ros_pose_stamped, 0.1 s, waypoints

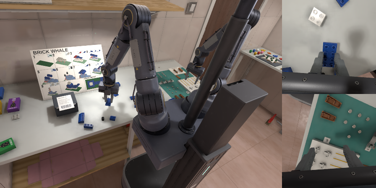R 299 -328 922, 0 0 -100, 90 43 0, 66. L 356 278 866, 0 0 -100, -52 -85 0, 25. Base. Camera -347 538 1551, 64 -44 -63, -47 -87 13
right_pose: {position: {x: 0.2995, y: -0.3275, z: 0.9222}, orientation: {x: 0.532, y: 0.846, z: -0.001, w: 0.001}}
right_gripper: {position: 0.0655}
left_pose: {position: {x: 0.3565, y: 0.2781, z: 0.8656}, orientation: {x: -0.963, y: 0.270, z: -0.001, w: 0.001}}
left_gripper: {position: 0.0245}
base: {forward: 0.0000, left: 0.0000, turn_left: 0.000}

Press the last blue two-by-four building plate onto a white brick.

right_pose: {position: {x: 0.2996, y: -0.3284, z: 0.9220}, orientation: {x: 0.539, y: 0.842, z: -0.001, w: 0.001}}
left_pose: {position: {x: 0.3546, y: 0.2099, z: 0.8712}, orientation: {x: -0.946, y: 0.324, z: 0.000, w: 0.001}}
left_gripper: {position: 0.0116}
base: {forward: -0.0004, left: 0.0001, turn_left: 0.000}
